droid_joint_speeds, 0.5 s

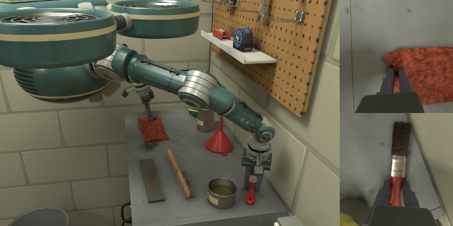R joints 46 83 -91 53 128 -47 -64, 224 -554 16, 17 5 -98, 29 -96 0, 23. L joints 67 8 -93 58 71 -60 14, 420 11 15, 15 -17 -97, -65 -76 3, 9. Torso joints 684. Camera -524 -761 615, 74 52 -43, 58 -82 0

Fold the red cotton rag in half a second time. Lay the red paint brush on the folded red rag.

[0.00, 0.00, 0.00, 0.00, 0.00, 0.00, 0.00, 0.99, 0.00, 0.00, -0.01, 0.04, -0.03, 0.00, 0.05, 0.94, 0.000]
